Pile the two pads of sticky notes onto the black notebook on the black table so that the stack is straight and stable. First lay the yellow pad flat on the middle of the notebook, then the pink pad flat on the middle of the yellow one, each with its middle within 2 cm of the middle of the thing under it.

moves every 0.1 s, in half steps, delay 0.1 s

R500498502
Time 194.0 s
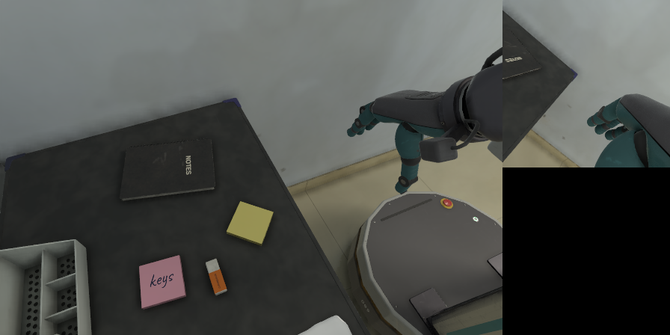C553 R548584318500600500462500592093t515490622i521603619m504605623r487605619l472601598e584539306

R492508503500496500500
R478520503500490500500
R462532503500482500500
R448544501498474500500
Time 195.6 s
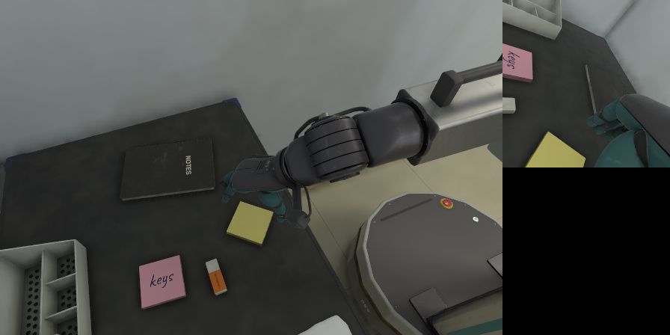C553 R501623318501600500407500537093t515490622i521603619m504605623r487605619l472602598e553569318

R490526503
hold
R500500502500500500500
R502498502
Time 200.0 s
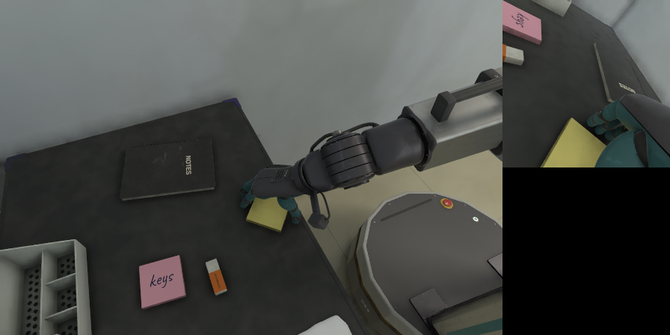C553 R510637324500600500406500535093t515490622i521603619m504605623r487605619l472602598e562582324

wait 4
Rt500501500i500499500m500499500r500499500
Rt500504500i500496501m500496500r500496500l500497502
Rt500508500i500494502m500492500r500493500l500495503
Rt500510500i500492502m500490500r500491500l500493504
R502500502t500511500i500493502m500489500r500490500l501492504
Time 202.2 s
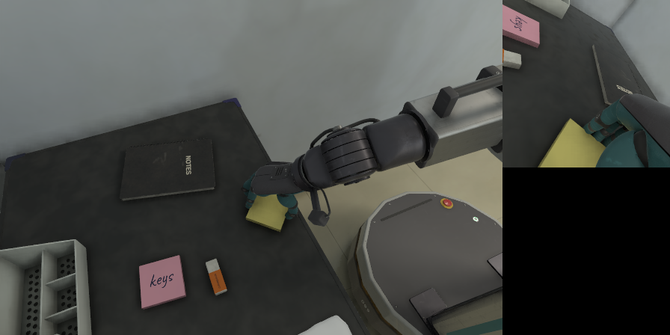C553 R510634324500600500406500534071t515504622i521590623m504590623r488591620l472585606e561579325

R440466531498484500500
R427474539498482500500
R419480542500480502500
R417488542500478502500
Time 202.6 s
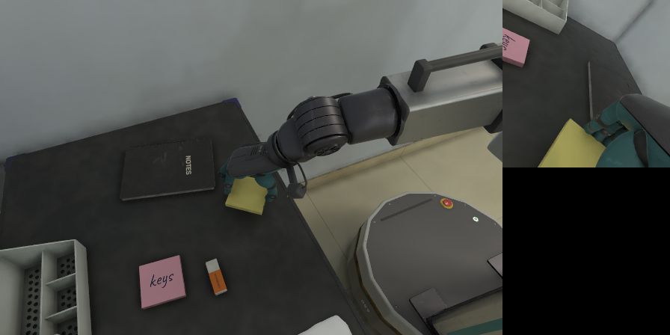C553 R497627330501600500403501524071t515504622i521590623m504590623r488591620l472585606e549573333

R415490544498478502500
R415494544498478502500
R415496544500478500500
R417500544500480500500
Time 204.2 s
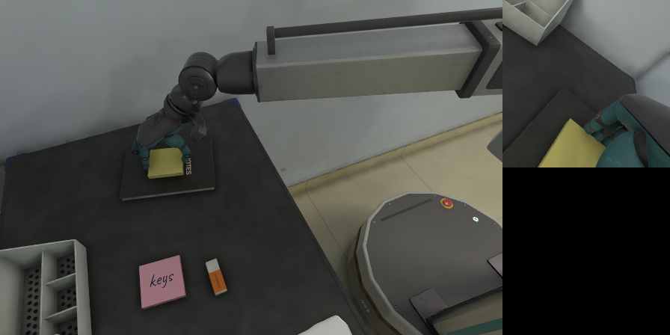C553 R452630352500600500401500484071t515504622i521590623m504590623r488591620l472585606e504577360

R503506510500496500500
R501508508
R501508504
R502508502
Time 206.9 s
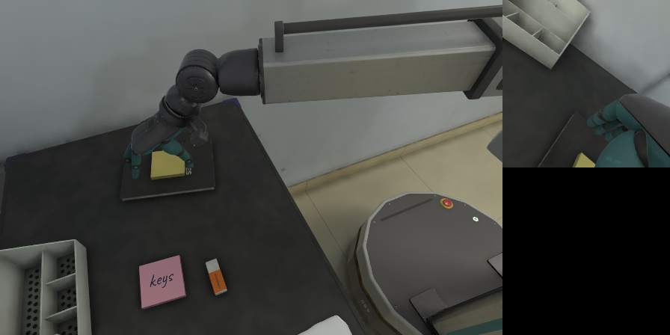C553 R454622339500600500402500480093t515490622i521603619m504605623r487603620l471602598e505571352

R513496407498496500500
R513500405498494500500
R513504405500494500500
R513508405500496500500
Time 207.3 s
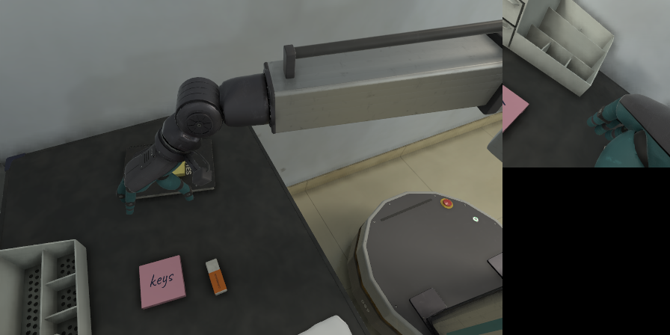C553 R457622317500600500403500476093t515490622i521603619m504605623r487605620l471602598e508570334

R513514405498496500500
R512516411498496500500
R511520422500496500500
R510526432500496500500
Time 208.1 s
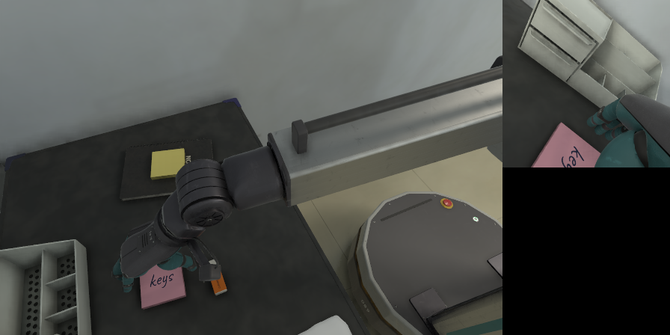C553 R461631288500600500404500472093t515490622i521603619m504605623r487605620l471602598e510578307

hold
hold
hold
R500502502500498500500
R500508500
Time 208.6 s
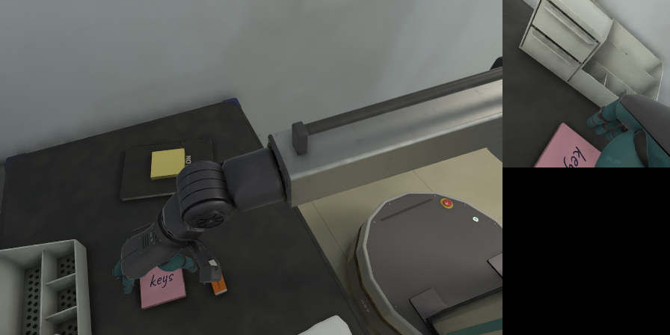C553 R461631288500600500404500472093t515490622i521603619m504605623r487605620l471602598e511578307

R500510500
R500508500498498500500
R500508500
R500508502
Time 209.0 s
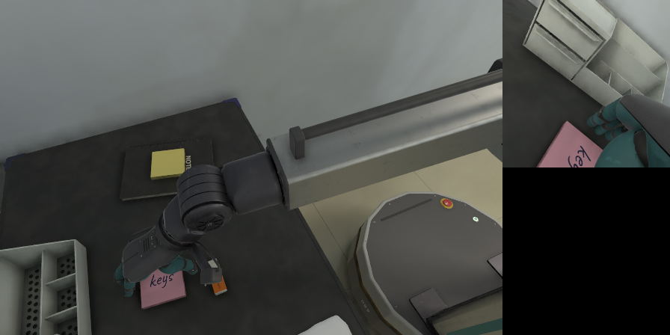C553 R461634287500600500405500470093t515490622i521603619m504605623r487605620l471602598e510580307

R502508502
R502506502
R500504502
R500504502
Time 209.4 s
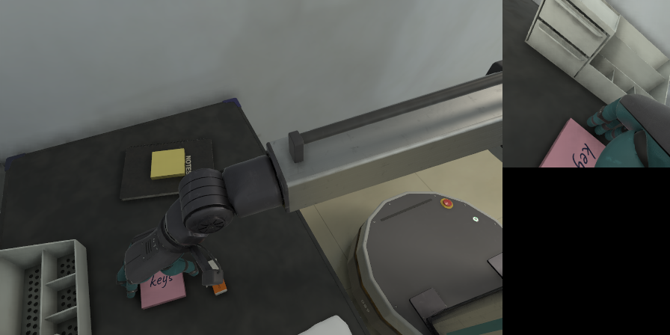C553 R461636287500600500405500470093t515490622i521603619m504605623r487605620l471602598e510582307

R500504502
R500506502
R500498502
Rt501500500m500501500
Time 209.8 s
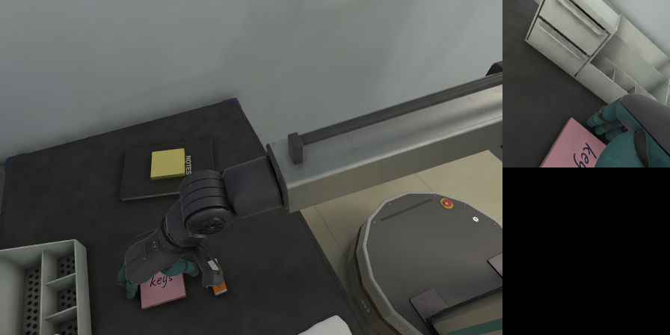C553 R461636287500600500405500470093t514490622i521603619m504605623r487605620l471602598e510583307

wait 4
Rt500501500i500499500m500499500l501499500
Rt500504500i500496501m500496500r500496500l501497502
Rt500508500i500493502m500492500r500493500l501495503
Rt500510500i500492503m500490500r500490500l500493504
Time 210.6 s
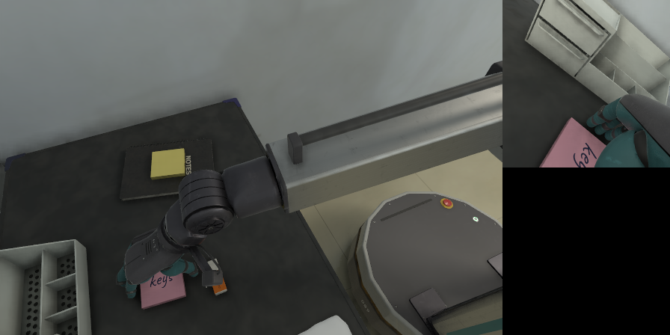C553 R461636287500600500405500470093t515491622i521602619m504604623r487604620l472601599e510583307

Rt500512500m500489500r500490500l500493503
Rt500511500i500494502m500489500r500489500l500493503
Rm500495500r500497500l500498501
Rt500504500i500495501m500495500r500497500l500497501
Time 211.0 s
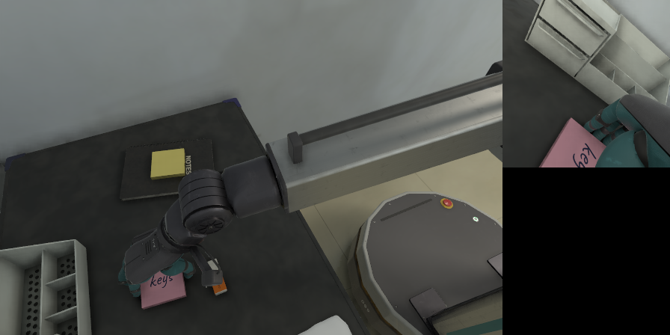C553 R461636287500600500405500470076t515502622i521593622m504592623r487591620l472592603e510583307

Rt500501500i500499500m500499500r500501500
Rt500507501i500497501m500498500l500496501
R502500502t500513500i500494501m500497500r500500499
Rt500516500i499492501m500495500r500499500
hold
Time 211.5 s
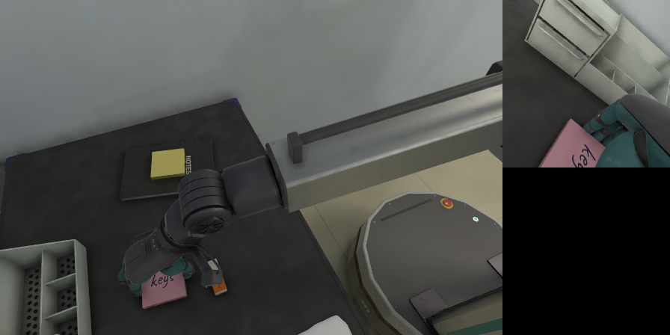C553 R461636287500600500405500470073t515503622i521591622m504591623r487591620l472588604e510583307

Rt501516499i500491501m500494500r500497500l500498501
Rt501517499r500498500
R500496502i500491501m500493500
R500488502
R500472512
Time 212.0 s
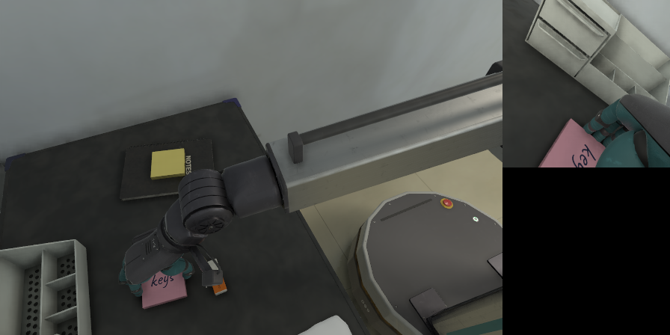C553 R461636287500600500405500470071t515504622i521590623m504590623r487590619l472585605e510583307

R498460529500502502500
R495458551500504500500
R494464570500504500500
R492472586500506500500
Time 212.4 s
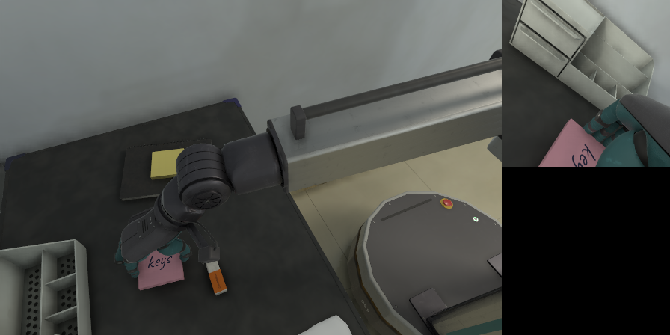C553 R460628295500600500404500472071t515504622i521590622m504590623r487590619l472585605e510577312

R491478592500506500500
R490482596500506500500
R490486598500506500500
R490490600502506500500
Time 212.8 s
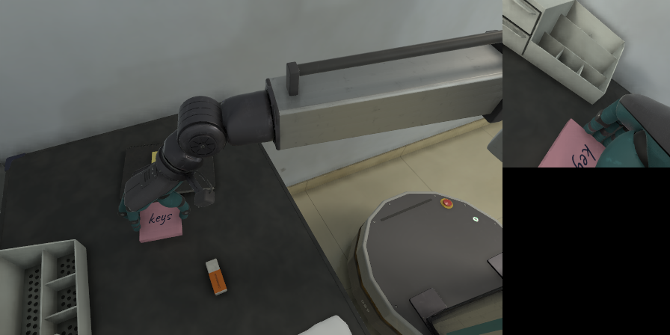C553 R457624315500600500403499476071t515504622i521590622m504590623r487590619l472585605e509572328

R490494600502506500500
R490498598500506500500
R488500599500506500500
R491506590500506500500
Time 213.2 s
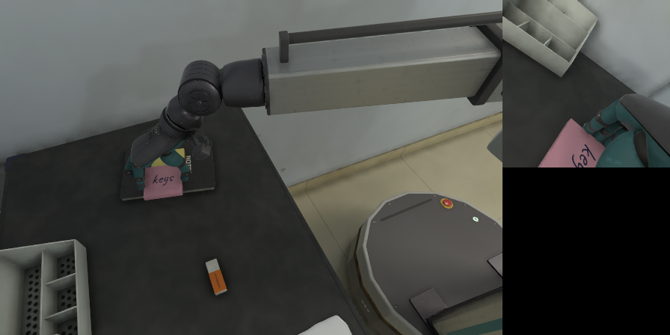C553 R455623337500600500402500481071t515504622i521590622m504590623r487590619l472585605e507571346

R493510580500506500500
R495514561
R497516539502502500500
R499514520
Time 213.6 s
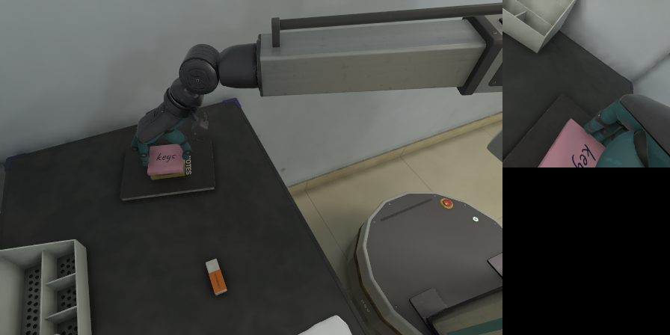C553 R453626352500600500401500484071t515504622i521590622m504590623r487590619l472585605e505573359

hold
hold
Rt499516499m501493499r500498500
R500498502
R498500502
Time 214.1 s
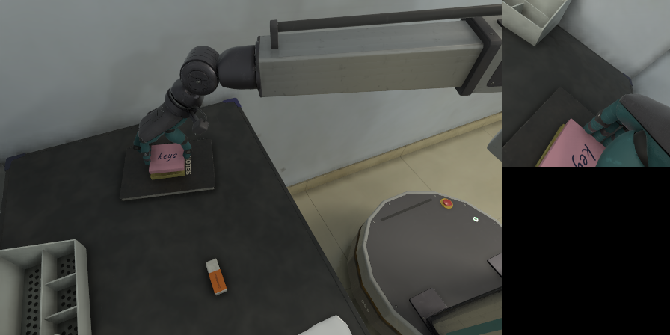C553 R453627353500600501401500484071t515504622i521590623m504590623r487590619l472585605e505575361

R496506503498496500500
R498508502
R501506504498498502500
R500504502
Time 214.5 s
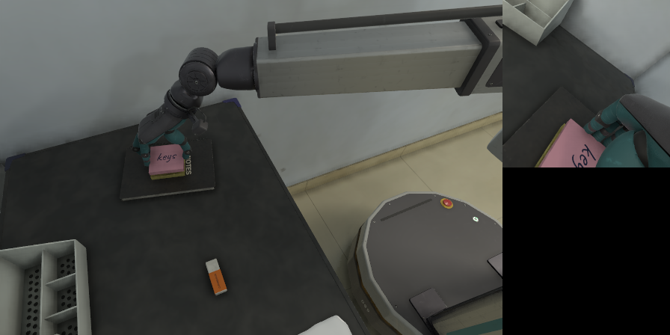C553 R452629353500600500402500482071t515504622i521590623m504590623r487590619l472585605e504576362

R500506502
R500506502
R500506502
R500506502
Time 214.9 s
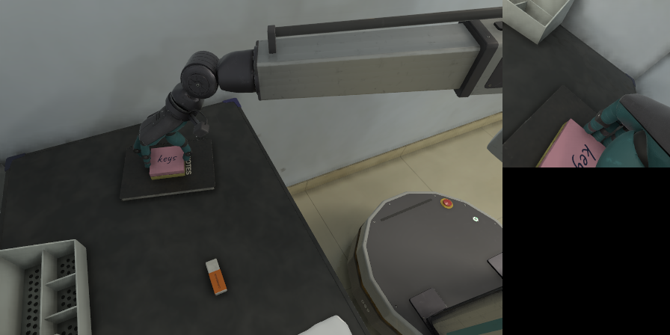C553 R452630353499600500402499482071t515504622i521590623m504590623r487590619l472585605e504578362

R500498502
hold
hold
hold
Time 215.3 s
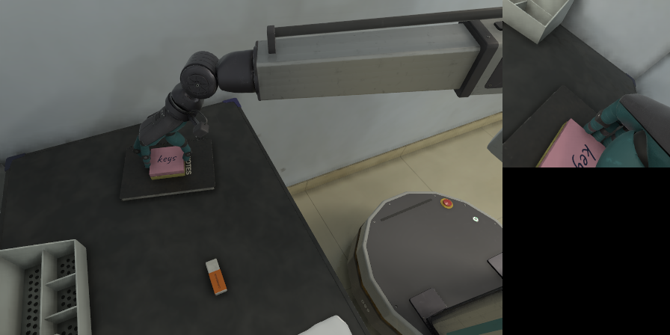C553 R452630353499600500402499482071t515504622i521590623m504590623r487590619l472585605e504578362

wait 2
R502498502500500500500t500514499i500492501m500495500
Rt500506500i500497500m500498500r500499500
Rt500499500i500501500m500501500r500501500
Rl500501500
R500496502t500499500r500501500
R500492502t500499500i500501500m500501500r500501500l500502499
R500482502t500498500i500502500m500502500r500503500l500502499
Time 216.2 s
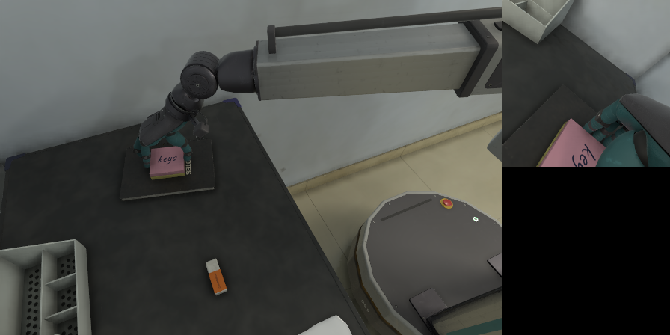C553 R452630353500600500402499482075t515502622i521592622m504592623r487591619l472586605e504578362

R502472502t500494500i500506499m500506500r500506500l500506498
R502456502t500492500i500507498m500508500r500508500l500510496
R507442503t500491500i500508498m500510500r500507501
R512428502t500493500i500506498m500508500r500505501l500507496
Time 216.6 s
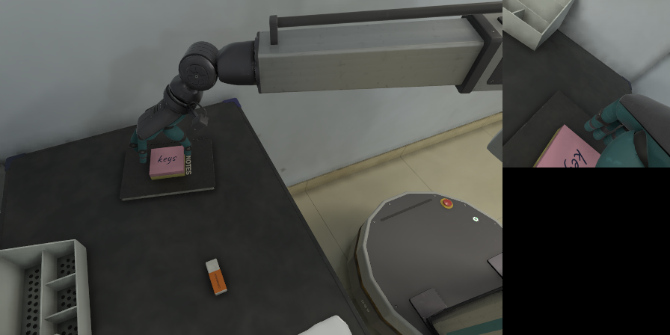C553 R452624353499600500402499482086t515497622i521597621m504597623r487597619l472592603e504572362

R520418501l500506497
R529422502500500498500r500504499
R533434503
R531452502
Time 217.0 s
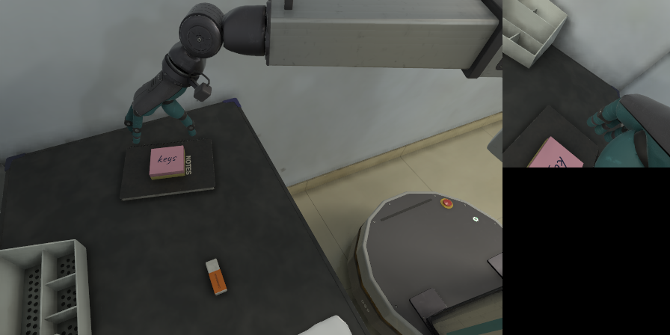C553 R457608353500600500402500482093t515490622i521603619m504605623r487603620l472601599e509558362

R527470502
R516486502
hold
hold
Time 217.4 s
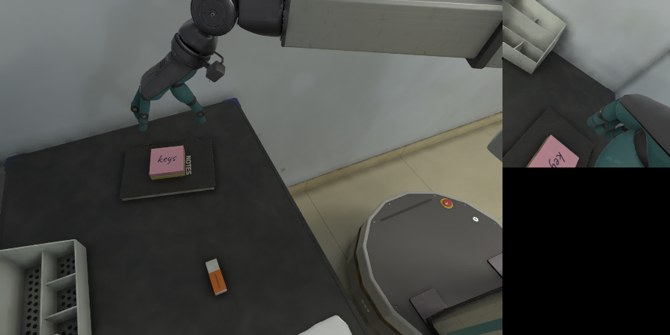C553 R462600353500600500402500482093t515490622i521603619m504605623r487605619l472601599e514552362

hold
hold
hold
hold
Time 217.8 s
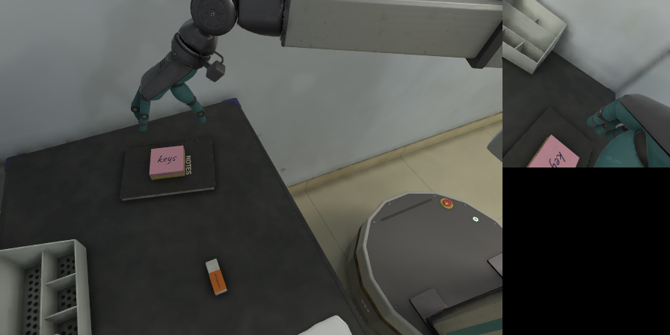C553 R462600353500600500402500482093t515490622i521603619m504605623r487605619l472601599e514552362

hold
hold
hold
hold
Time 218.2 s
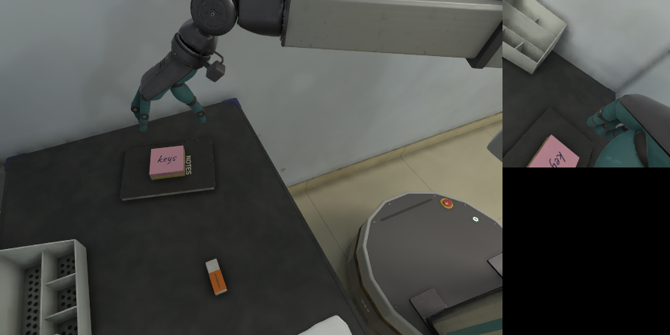C553 R462600353500600500402500482093t515490622i521603619m504605623r487605619l472601599e514552362

done
